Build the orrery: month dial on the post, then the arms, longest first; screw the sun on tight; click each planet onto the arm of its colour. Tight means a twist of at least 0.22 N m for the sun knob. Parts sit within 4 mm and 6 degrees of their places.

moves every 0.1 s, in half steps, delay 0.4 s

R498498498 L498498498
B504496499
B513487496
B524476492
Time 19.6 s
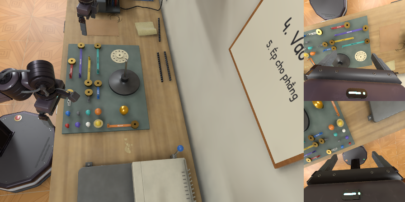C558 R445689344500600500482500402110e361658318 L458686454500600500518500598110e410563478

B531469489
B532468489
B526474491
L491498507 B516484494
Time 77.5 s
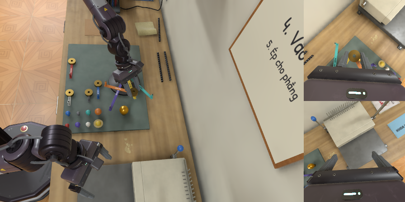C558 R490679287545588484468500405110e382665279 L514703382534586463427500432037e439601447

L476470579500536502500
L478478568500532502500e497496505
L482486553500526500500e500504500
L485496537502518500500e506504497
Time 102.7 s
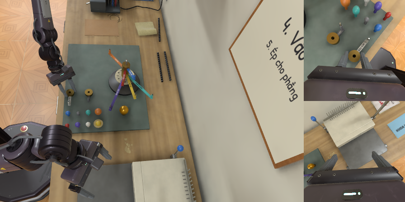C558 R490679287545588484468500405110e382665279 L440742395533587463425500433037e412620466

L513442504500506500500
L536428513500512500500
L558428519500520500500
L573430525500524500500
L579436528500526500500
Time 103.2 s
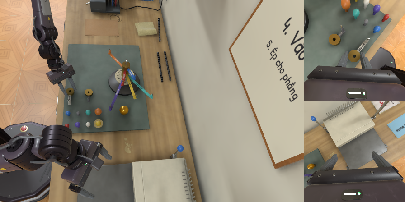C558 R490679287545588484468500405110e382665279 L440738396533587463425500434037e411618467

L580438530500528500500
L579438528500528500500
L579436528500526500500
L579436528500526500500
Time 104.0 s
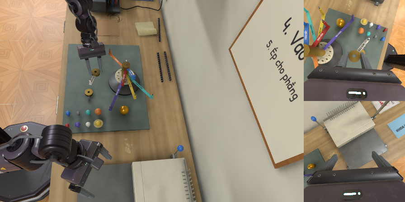C558 R490679287545588484468500405110e382665279 L472709407517587453406500466037e407603471

L568458524500524500500
L560474521500520500500
L541490514500514500500
L526496508502510498500
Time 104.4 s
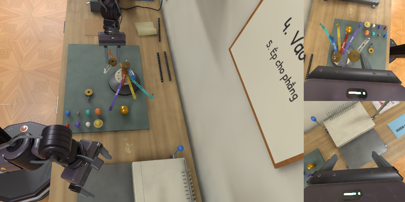C558 R490679287545588484468500405110e382665279 L490696414507587451401500486037e416604467

L509500505
hold
L496498499
hold
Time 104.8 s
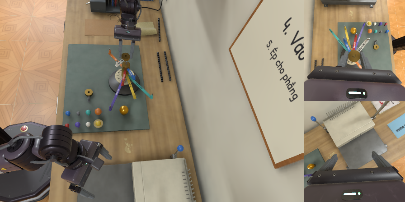C558 R490679287545588484468500405110e382665279 L503692418500586450400499500037e430603457

hold
hold
L495496497
hold
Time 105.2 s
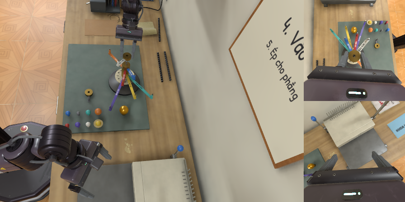C558 R490679287545588484468500405110e382665279 L504692419500587450400500501037e432603455

L495496497
hold
L496498499
hold
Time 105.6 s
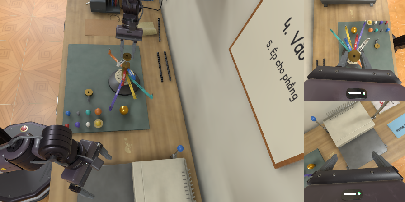C558 R490679287545588484468500405110e382665279 L504692418500587450400500501037e432603455

L496504499
L496514499
L496522499
L496524499
L496528499
L498532498
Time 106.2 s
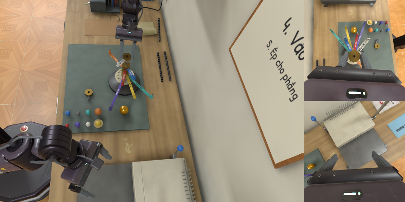C558 R490679287545588484468500405110e382665279 L503693418500587450400500501037e432603455

L495530497
L498520498
L496512499500500500515
hold
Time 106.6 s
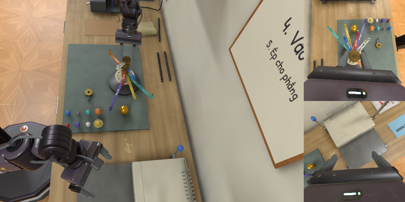C558 R490679287545588484468500405110e382665279 L503699419500587450400500501037e433606454

hold
hold
hold
hold
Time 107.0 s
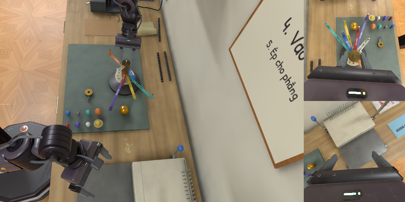C558 R490679287545588484468500405110e382665279 L503704419500587450400500501037e434608452

hold
hold
hold
hold
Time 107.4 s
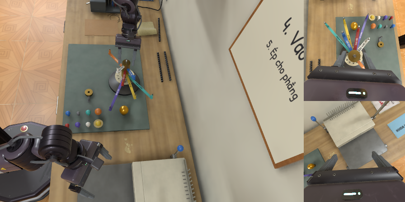C558 R490679287545588484468500405110e382665279 L503705419499587450400500501052e435609452

L495468497
L489440492
L460436480500502500500
L430448466500504500500
L413474459500506500500
L408504454500506500500
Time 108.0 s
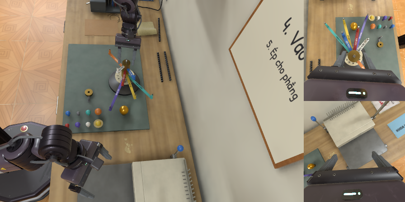C558 R490679287545588484468500405110e382665279 L503702418499587450400500501052e434607453

L414540457498506500500
L427566463498504500500
L436580467500504500500
L440584469500504500500
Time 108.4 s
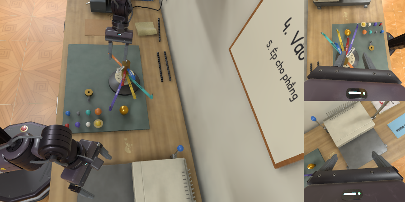C558 R490679287545588484468500405110e382665279 L491692412499587451400500504052e423603463

L441584471500504500500
L443582472
L454574479500502500500
L467562485500502500500
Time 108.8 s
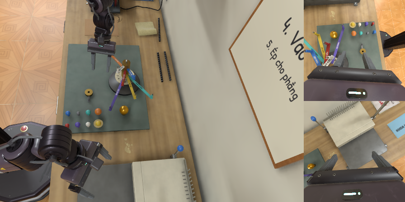C558 R490679287545588484468500405110e382665279 L474705404497587450400500507052e417605466

L480546491
L491528495
L496512499
L496502499
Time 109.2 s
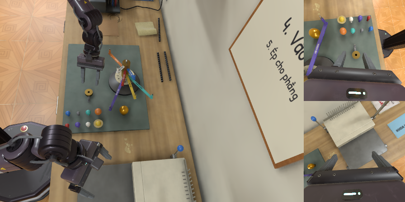C558 R490679287545588484468500405110e382665279 L463723398495587450400500510052e419612464

hold
hold
hold
hold
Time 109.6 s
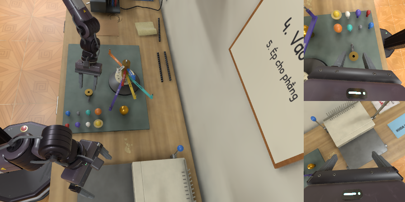C558 R490679287545588484468500405110e382665279 L460731397495587450401500510052e421615462

L500498500
hold
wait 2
L498516500
L500536500
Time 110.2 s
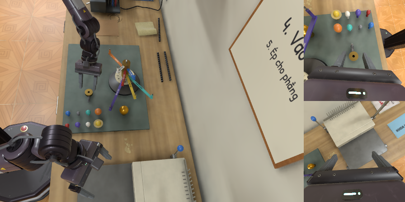C558 R490679287545588484468500405110e382665279 L461731397495587450401500510052e421615462

L500542500
L498538500
L498528500
L496518501
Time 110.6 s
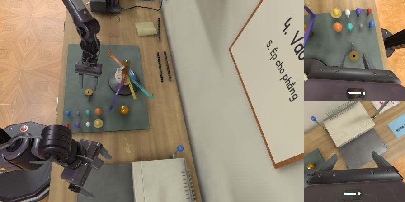C558 R490679287545588484468500405110e382665279 L461734397495587450401500510052e421616461

L498506498
hold
hold
L498498498500500500472
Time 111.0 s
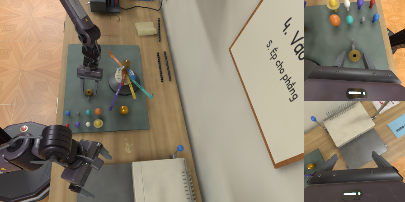C558 R490679287545588484468500405110e382665279 L461741398495587450401500510052e423621458

hold
hold
hold
hold
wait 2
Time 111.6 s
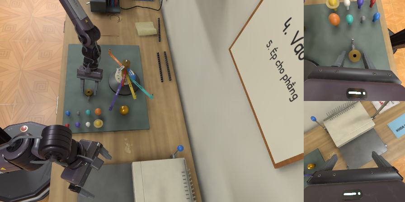C558 R490679287545588484468500405110e382665279 L461742398495587450401500510052e424622457

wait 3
L500472500
L505442503500496498500
L520420509500486498500
L531410515500476500500
